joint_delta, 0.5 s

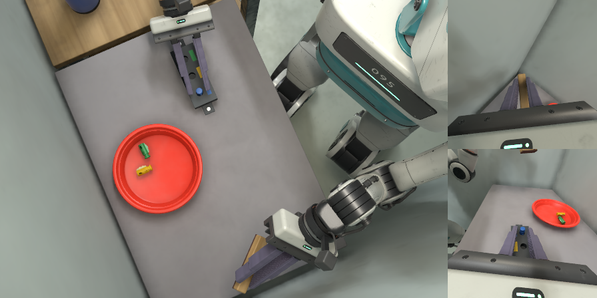R joints 84 109 -121 126 155 -30 -103, 332 -273 36, 49 73 -47, 83 -56 -1, 28. L joints 35 -13 -23 122 -14 -104 45, 558 65 209, 82 -11 -56, 21 -85 48, 21. Torso joints 294. Base. Camera 474 -67 1268, -6 -6 -100, -66 75 0

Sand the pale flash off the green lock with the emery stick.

R422515669518410430663500 L500500500499500501500479 B500500500
